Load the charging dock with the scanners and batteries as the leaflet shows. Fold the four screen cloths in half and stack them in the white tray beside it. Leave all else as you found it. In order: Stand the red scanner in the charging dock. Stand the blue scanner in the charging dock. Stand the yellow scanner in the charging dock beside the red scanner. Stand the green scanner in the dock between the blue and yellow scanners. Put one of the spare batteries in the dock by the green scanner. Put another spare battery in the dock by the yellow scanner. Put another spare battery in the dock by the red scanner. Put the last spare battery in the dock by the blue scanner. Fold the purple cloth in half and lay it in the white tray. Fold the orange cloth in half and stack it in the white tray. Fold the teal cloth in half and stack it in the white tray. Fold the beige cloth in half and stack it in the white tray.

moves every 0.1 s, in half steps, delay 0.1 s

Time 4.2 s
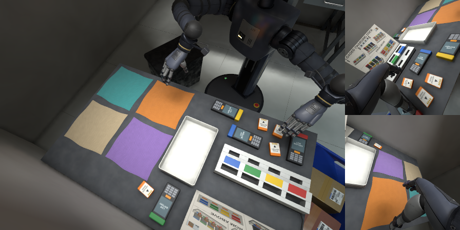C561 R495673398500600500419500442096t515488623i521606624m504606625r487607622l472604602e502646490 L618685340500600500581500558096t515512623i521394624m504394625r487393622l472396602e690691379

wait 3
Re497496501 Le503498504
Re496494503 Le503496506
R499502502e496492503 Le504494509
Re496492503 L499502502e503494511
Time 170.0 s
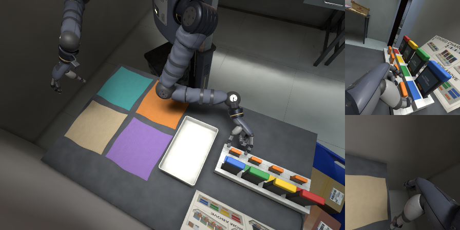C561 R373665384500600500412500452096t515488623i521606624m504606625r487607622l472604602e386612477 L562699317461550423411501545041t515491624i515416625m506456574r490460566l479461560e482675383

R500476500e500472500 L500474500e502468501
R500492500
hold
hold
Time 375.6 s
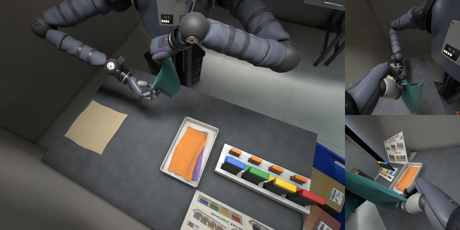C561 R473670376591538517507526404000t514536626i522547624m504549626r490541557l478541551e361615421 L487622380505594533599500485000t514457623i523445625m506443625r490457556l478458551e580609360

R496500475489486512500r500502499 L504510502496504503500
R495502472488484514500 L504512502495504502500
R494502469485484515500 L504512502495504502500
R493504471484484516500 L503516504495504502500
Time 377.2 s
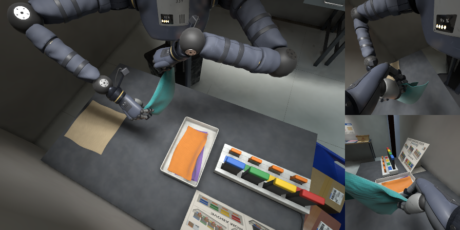C561 R466674351552582525547497412000t514537625i523547624m504549626r490543556l478542550e375588393 L487639380504598518596501471000t514457623i523444625m506443625r490457556l478458551e582618363

R495504472486484517500 L497530496495506502500
R495504472484482516500 L496530495496504503500
R493504471484484516500 L496530495495504502500
R493502471485484515500 L494532494495504502500
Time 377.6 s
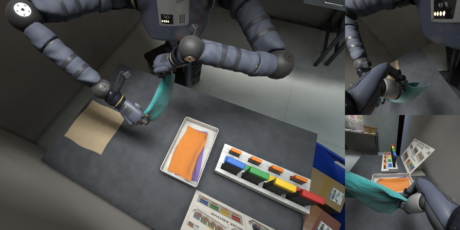C561 R464676345539590521558494419000t514537625i523547625m504549626r490543556l478542550e380583388 L487645379504599515595501468000t514457623i523444625m506443625r490457556l478458551e582621364

R493502471485484515500i498491496 L494532494495504502500
R492504473484484516500 L493534492494506503500
R494504474484484516500 L493534492494506503500
R495504472484482516500 L493536492495504502500e498510504
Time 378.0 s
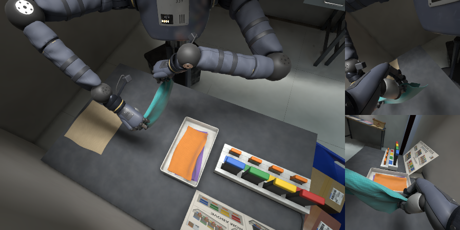C561 R462677339526595515568493427000t514538625i524548625m504549626r490543556l478542550e385579384 L485652377503599510593501464000t514457623i523444625m506443625r490457556l478458551e582625365

R495506472484482516500i496491496 L492536489495504502500
R494506474484484516500 L491536488495506502500
R492504473485484515500e517496489 L491536488495506502500
R492504473485484515500e512500491 L489536487495504502500
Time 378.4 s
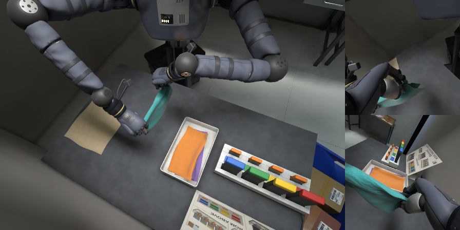C561 R460678333513599506577494437000t514539625i524549625m504549626r490543556l478542550e391577380 L483660375502600506592501460000t514457623i523444625m506443625r490457556l478458551e581628365

R494506474484484516500e515500490 L488538484495504502500
R494504474484484516500 L488538484495504502500
R494504474485484515500 L491538484495504502500
R495504477486486513500 L491534484495504502500
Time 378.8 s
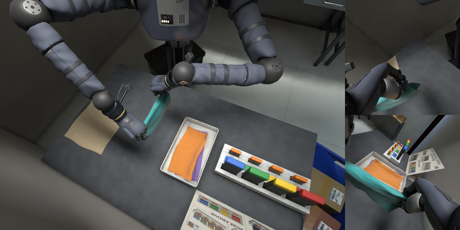C561 R458679326501600496585497447000t514539625i524549625m504549626r490543556l478542550e394577378 L481668372501600503591500458000t514457623i523444625m506443625r490457556l478458551e579631366

R494504481489488512500e511500492 L491528488496504503500
R497502485491492509500 L491520491
R498502492494494506500 L495514493497502501500
hold
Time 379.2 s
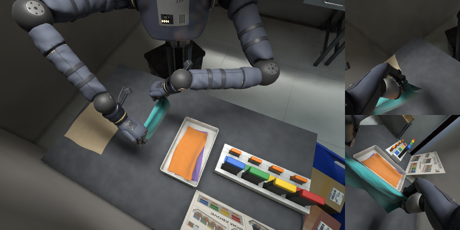C561 R457680322494599488589500454000t514539625i524549625m504549626r490543556l478542550e397576377 L479674369500600501590500456000t514457623i523445625m506444625r490457556l478458551e577634367

hold
hold
R500500500
hold
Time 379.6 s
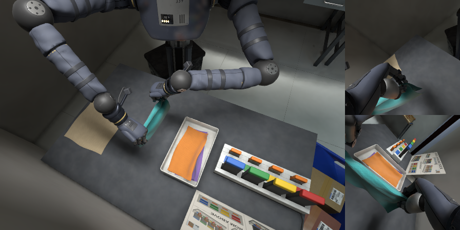C561 R457680322494599488589500455000t514539625i524549625m504549626r490543556l478542550e397576376 L479675368500600500589500455000t514457623i523445625m506444625r490457556l478458551e577634367

hold
hold
hold
hold
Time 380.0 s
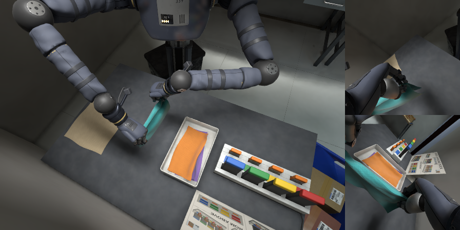C561 R457680322494599488589500455000t514539625i524549625m504549626r490543556l478542550e397576376 L479674368500600500589500455000t514457623i523445625m506444625r490457556l478458551e577634367

hold
hold
hold
hold
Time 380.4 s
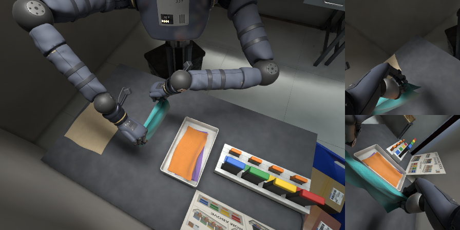C561 R457680322494599488589500455000t514539625i524549625m504549626r490543556l478542550e397576376 L479674368500600500589500455000t514457623i523445625m506444625r490457556l478458551e577634367

hold
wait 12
Re492506502
Re486514504
Re480518507
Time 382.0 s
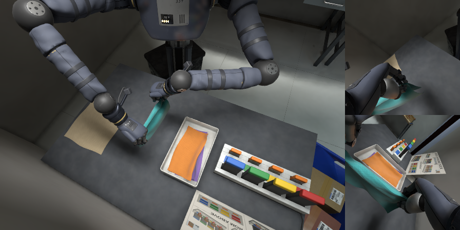C561 R457680322494599488589500455000t514539625i524549625m504549626r490543556l478542550e397577376 L479674368500600500589500455000t514457623i523445625m506444625r490457556l478458551e577634367

Re477524508
Re474526511
Re474532511
Re470542513
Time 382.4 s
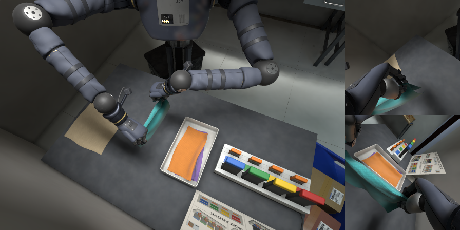C561 R457680322493599488589500455000t514539625i524549625m504549626r490543556l478542550e392581378 L479674368500600500589500455000t514457623i523445625m506444625r490457556l478458551e577634367

Re465550518
Re467554519
Re473558517
Re474558518
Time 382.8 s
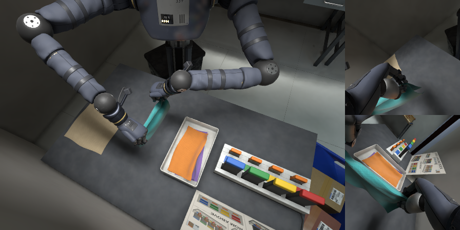C561 R457680322493599488589500455000t514539625i524549625m504549626r490543556l478542550e386591381 L479674368500600500589500455000t514457623i523445625m506444625r490457556l478458551e577634367

Re479558518 Le500502500
Re483556518
Re489558517
Re489558519
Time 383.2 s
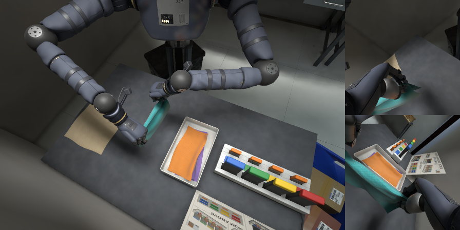C561 R457680322493599488589500455000t514539625i524549625m504549626r490543556l478542550e381603385 L479674368500600500589500455000t514457623i523445625m506444625r490457556l478458551e577634367

Re495560518
Re497558519
R500500500e498556520
Re504556518
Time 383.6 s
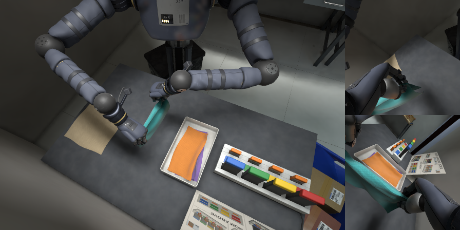C561 R457680322494599488589500455000t514539625i524549625m504549626r490543556l478542550e380616389 L479675368500600500589500455000t514457623i523445625m506444625r490457556l478458551e577634367

Re508560518
Re511558517
Re515558518
Re518558517
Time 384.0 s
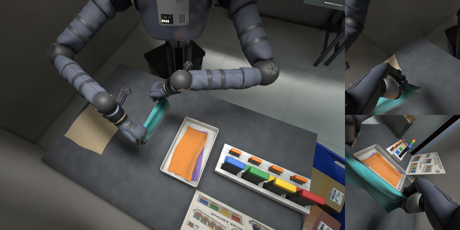C561 R456680322494599488589500455000t514539625i524549625m504549626r490543556l478542550e381628393 L479675368500600500589500455000t514457623i523445625m506444625r490457556l478458551e577634367

Re523560517
Re528560515
R504502497e527548513 L504504497
R508510493497500501500 L510512494
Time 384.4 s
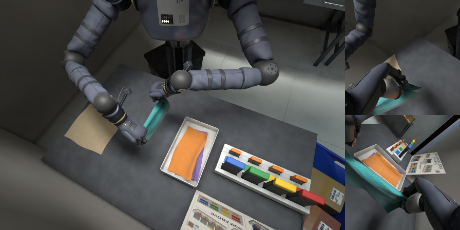C561 R457680322494599488589500455000t514539625i524549625m504549626r490543556l478542550e386641396 L479674368500600500589500455000t514457623i523445625m506444625r490457556l478458551e577634367

R514518487 L518520487
R520524484496500503500 L523524483
R523524483496500503500 L525526479
R523524483496500503500 L528526479
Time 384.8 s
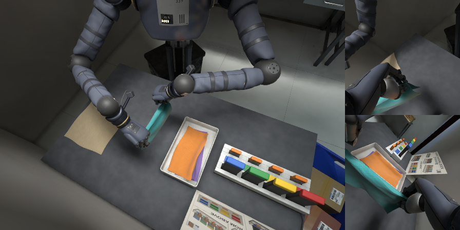C561 R459683320493599486589500455000t514539625i524549625m504549626r490543556l478542550e391645396 L482678366500600500589500455000t514457623i523445625m506444625r490457556l478458551e579635368

R523522483496500503500 L527526480
R526522482 L528524481
R524522481495500502500 L529524480
R526520482 L531522481
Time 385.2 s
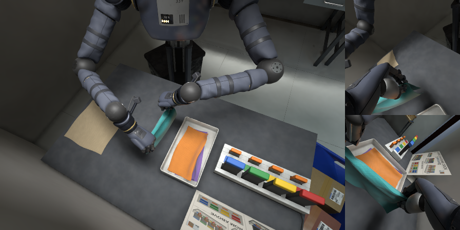C561 R464688316491598484589501455000t514539625i524549625m504549626r490543556l478542550e396647393 L488684362500600500589500455000t514457623i523445625m506444625r490457556l478458551e583637371

R527520483495500502500 L531520481
R527518483 L533518481
R529518484496500503500 L534518480
R530516482495500502500 L536516481
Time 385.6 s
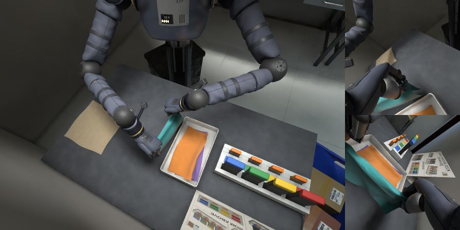C561 R470693312491598481589500455000t514539625i524549625m504549626r490543556l478542550e402649390 L495688357500600500589500455000t514457623i523445625m506444625r490457556l478458551e587637373

R530514482495500502500 L535516482
R529514484495500502500 L535518482e519494508
R529516484496500503500 L532520483
R529518484 L532522483
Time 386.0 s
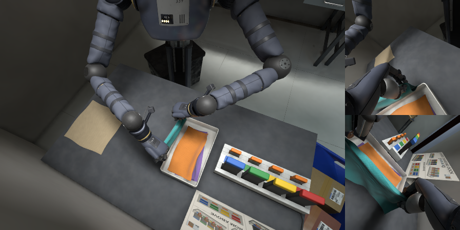C561 R476696308489597478589500455000t514539625i524549625m504549626r490543556l478542550e408651388 L502692353500600500589500455000t514457623i523445625m506444625r490457556l478458551e591637376

R529518484497500501500 L531524485
R528520486 L531524485
R527522488 L533524486
R527520488 L533526486
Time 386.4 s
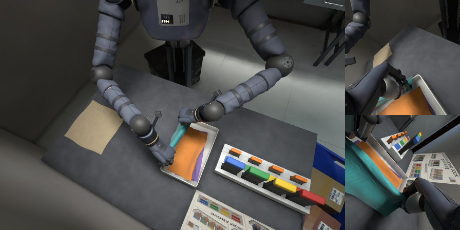C561 R482700305488597477589500455000t514539625i524549625m504549626r490543556l478542550e415652385 L509697350500600500589500455000t514457623i523445625m506444625r490457556l478458551e594637378

R527522488 L531526485
R528522486 L529526484
R528522486 L530526487
R526522487 L530526487
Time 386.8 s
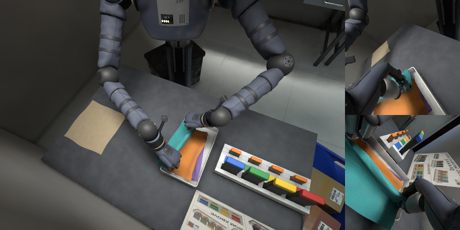C561 R488705302488597477589500455000t514539625i524549625m504549626r490543556l478542550e422652383 L515702346500600500589500455000t514457623i523445625m506444624r490457556l478458551e596639380

R526522487 L531526485
R527520488 L528526486
R528520486 L528528486
R528520486 L528528486
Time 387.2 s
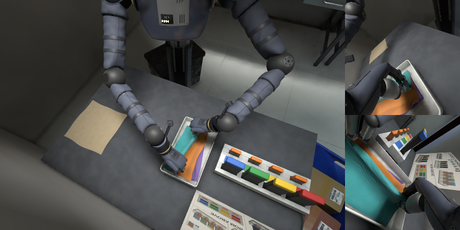C561 R494710299488597477589500455000t514539625i524549625m504549626r490543556l478542550e430652381 L522708343500600500589500455000t514457623i523445625m506444624r490457556l478458551e597640381

R526516487 L527524488
R519512490 L521516491
R512506495 L513508493
hold
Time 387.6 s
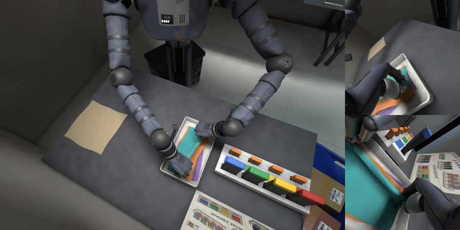C561 R499714296488597477589500455000t514539625i524549625m504549626r490543556l478542550e438650379 L527713341500600500589500455000t514457623i523445625m506444624r490457556l478458551e597641382

hold
L499500502
hold
Rt502519493i497492497m501492496r500499501l500500501 Lt503490496i499508497m500505497r500500501
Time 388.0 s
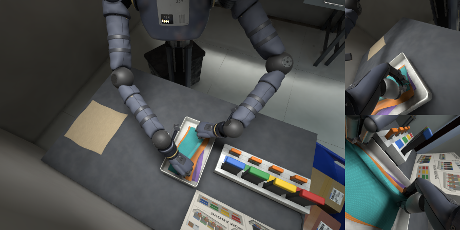C561 R500714296488597477589500455000t514539625i524549625m504549626r490543556l478542550e439650379 L528714340500600500589500455000t514457623i523445625m506444624r490457556l478458551e597641382

Rt502507497i499501500m502501498r500497503 Lt502499499i500502499m500500499r500502503l500500502
Rt501495499i501511501m501512500r500497508l501497505 Lt501509501i500495500m500495500r500502506l501503505
Rt501491499i500511500m502515500r500499505l501497508 Lt501513502i500492500m500494501r500502509l501504506
Rt500489500i500515499m501514500r500500504 Lt501513502i500492501m501493502l501502506
R500500500t500493500i500509499m501506500r500500502 L500500500t500507501m500497501
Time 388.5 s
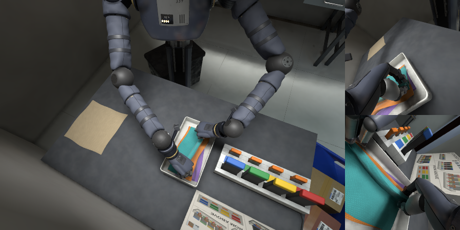C561 R500714296488597477589500455006t515536624i524556626m505559625r490540562l479539555e439650379 L528714340500600500589500455009t515463624i524441625m506440624r490460562l479461556e597641382

Lt500502500i500499500m500499500r500500502
Rr500500502l500500501 Ll500500501
Rr500500502
hold
Ri500499500
